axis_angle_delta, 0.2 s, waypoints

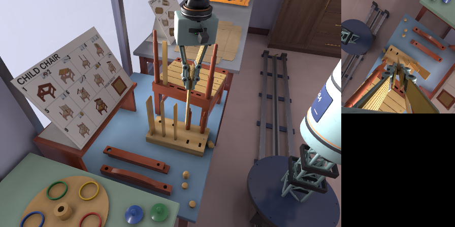R 623 149 358, 0 1 -100, 90 43 1, 7. Base. Camera 479 778 819, 24 -68 -70, -94 -33 0

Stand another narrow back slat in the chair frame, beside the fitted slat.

position: 1.0 -1.5 4.5; rotation: -0.02 -0.18 0.98 9.5; gripper: 0.0
base: 0.0 0.0 0.0
